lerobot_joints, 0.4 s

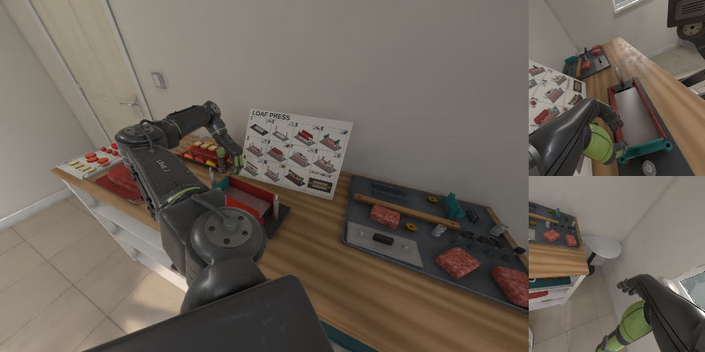R joints 155 72 -91 123 -68 107 -126, 278 -286 366, 0 0 -100, 100 0 0, 96, tips 15 -12 123, 21 106 124, 4 106 125, -13 107 122, -28 104 102. L joints 77 119 -84 66 133 -103 -86, 97 638 108, -21 -18 -96, -74 67 4, 23, tips 15 -28 124, 24 -65 125, 6 -65 125, -10 -41 60, -22 -40 53. Torso joints 395. Base. Head 71 37. Camera 47 83 498, 26 75 -61, 94 -33 0
{"right_j1.pos": 155.3, "right_j2.pos": 72.1, "right_j3.pos": -90.6, "right_j4.pos": 122.7, "right_j5.pos": -67.8, "right_j6.pos": 107.1, "right_j7.pos": -126.1, "right_grip.pos": 100, "right_thumb_x.pos": 15.0, "right_thumb_y.pos": -12.0, "right_thumb_z.pos": 123.1, "right_index_x.pos": 21.1, "right_index_y.pos": 105.6, "right_index_z.pos": 124.2, "right_middle_x.pos": 4.0, "right_middle_y.pos": 106.3, "right_middle_z.pos": 125.3, "right_ring_x.pos": -12.5, "right_ring_y.pos": 106.7, "right_ring_z.pos": 121.6, "right_little_x.pos": -28.1, "right_little_y.pos": 104.4, "right_little_z.pos": 102.2, "left_j1.pos": 76.6, "left_j2.pos": 118.7, "left_j3.pos": -83.9, "left_j4.pos": 65.8, "left_j5.pos": 132.7, "left_j6.pos": -103.2, "left_j7.pos": -85.8, "left_grip.pos": 24, "left_thumb_x.pos": 15.3, "left_thumb_y.pos": -27.5, "left_thumb_z.pos": 124.4, "left_index_x.pos": 23.8, "left_index_y.pos": -65.4, "left_index_z.pos": 124.9, "left_middle_x.pos": 6.2, "left_middle_y.pos": -65.3, "left_middle_z.pos": 125.3, "left_ring_x.pos": -10.1, "left_ring_y.pos": -41.1, "left_ring_z.pos": 60.0, "left_little_x.pos": -21.7, "left_little_y.pos": -39.6, "left_little_z.pos": 53.4, "t1.pos": 395.1, "forward.pos": 0.0, "left.pos": 0.0, "turn_left.pos": 0.0, "pan.pos": 70.9, "tilt.pos": 37.2}

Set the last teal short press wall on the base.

{"right_j1.pos": 155.3, "right_j2.pos": 72.1, "right_j3.pos": -90.6, "right_j4.pos": 122.7, "right_j5.pos": -67.8, "right_j6.pos": 107.1, "right_j7.pos": -126.1, "right_grip.pos": 100, "right_thumb_x.pos": 14.9, "right_thumb_y.pos": -12.0, "right_thumb_z.pos": 123.1, "right_index_x.pos": 21.1, "right_index_y.pos": 105.6, "right_index_z.pos": 124.3, "right_middle_x.pos": 3.9, "right_middle_y.pos": 106.3, "right_middle_z.pos": 125.3, "right_ring_x.pos": -12.6, "right_ring_y.pos": 106.7, "right_ring_z.pos": 121.6, "right_little_x.pos": -28.2, "right_little_y.pos": 104.3, "right_little_z.pos": 102.2, "left_j1.pos": 75.8, "left_j2.pos": 123.2, "left_j3.pos": -79.5, "left_j4.pos": 83.3, "left_j5.pos": 134.3, "left_j6.pos": -79.1, "left_j7.pos": -52.7, "left_grip.pos": 23, "left_thumb_x.pos": 15.4, "left_thumb_y.pos": -27.7, "left_thumb_z.pos": 124.6, "left_index_x.pos": 23.8, "left_index_y.pos": -65.8, "left_index_z.pos": 124.9, "left_middle_x.pos": 6.2, "left_middle_y.pos": -66.2, "left_middle_z.pos": 124.8, "left_ring_x.pos": -10.1, "left_ring_y.pos": -40.1, "left_ring_z.pos": 65.0, "left_little_x.pos": -20.7, "left_little_y.pos": -38.6, "left_little_z.pos": 59.4, "t1.pos": 395.1, "forward.pos": 0.0, "left.pos": 0.0, "turn_left.pos": 0.0, "pan.pos": 70.8, "tilt.pos": 37.2}
